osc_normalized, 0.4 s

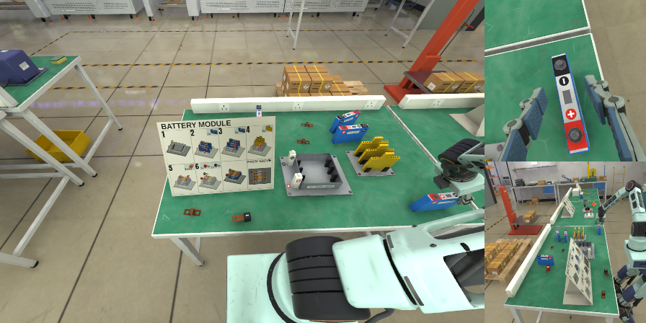R 278 -607 923, 4 -65 -76, -100 -6 0, 57. Base. Camera -4 132 1486, 62 -3 -78, -4 -100 0

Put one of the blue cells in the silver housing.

[0.007, 0.004, -0.092, 0.001, 0.000, -0.010, 0.18, 0.000, 0.000, 0.000]
